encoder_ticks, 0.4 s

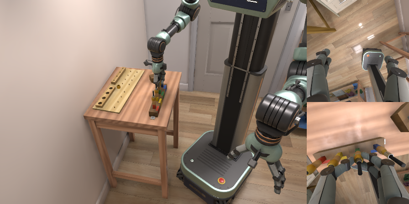R joints -32 20 114 17 -83 168, 234 -317 109, -4 -1 -100, -94 -35 4, 11, tips 0 -15 145, 12 16 147, -12 11 146. L joints 22 15 86 15 -108 89, 524 335 253, 0 0 -100, 0 -100 0, 126, tips 0 75 145, 12 -74 147, -12 -74 147. Torso joints 922. Base. Camera 972 410 850, -52 -56 -65, -69 72 -6
1683,2280,3350,2240,1102,3963,11,0,-15,145,12,16,147,-12,11,146,2300,2221,3027,2217,815,3060,126,0,75,145,12,-74,147,-12,-74,147,922,0,0,2048

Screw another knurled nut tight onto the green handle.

1682,2281,3351,2242,1104,3825,20,0,-20,145,12,20,147,-12,16,146,2300,2220,3027,2217,815,3060,126,0,75,145,12,-74,147,-12,-74,147,922,0,0,2048
